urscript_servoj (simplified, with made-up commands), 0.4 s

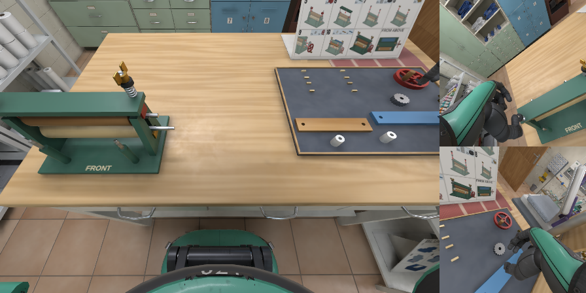R joints 137 80 -120 97 60 -84 79, 534 -528 118, 1 1 -100, 47 -88 -1, 27, tips 15 26 125, 24 68 125, 6 67 125, -10 40 66, -22 39 59. L joints 95 105 -41 127 98 -88 30, 385 381 276, 1 1 -100, -100 -8 -1, 18, tips 17 -24 107, 17 -70 107, 6 -43 74, -10 -40 66, -21 -39 60. Torso joints 159. Base. Head 0 46. Camera 178 0 382, 50 0 -86, 0 -100 0
right: servoj([2.3968, 1.4042, -2.0930, 1.6987, 1.0489, -1.4714, 1.3777])
right: rq_move(184)
right: set_thumb([0.015, 0.026, 0.125])
right: set_index([0.024, 0.068, 0.125])
right: set_middle([0.006, 0.067, 0.125])
right: set_ring([-0.010, 0.040, 0.066])
right: set_little([-0.022, 0.039, 0.059])
left: servoj([1.6589, 1.8279, -0.7231, 2.2211, 1.7053, -1.5321, 0.5304])
left: rq_move(207)
left: set_thumb([0.017, -0.024, 0.107])
left: set_index([0.017, -0.070, 0.107])
left: set_middle([0.006, -0.043, 0.074])
left: set_ring([-0.010, -0.040, 0.066])
left: set_little([-0.021, -0.039, 0.060])
set_torso([0.159])
set_base([0.000, 0.000, 0.0000])
set_head([-0.0007, 0.8026])

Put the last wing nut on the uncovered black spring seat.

right: servoj([2.2895, 1.2621, -2.1189, 1.2776, 1.0956, -1.3818, 1.4165])
right: set_little([-0.021, 0.039, 0.060])
left: servoj([1.6616, 1.8255, -0.7172, 2.2186, 1.7080, -1.5394, 0.5303])
left: set_thumb([0.016, -0.023, 0.107])
left: set_middle([0.006, -0.043, 0.073])
left: set_ring([-0.010, -0.040, 0.065])
set_torso([0.157])
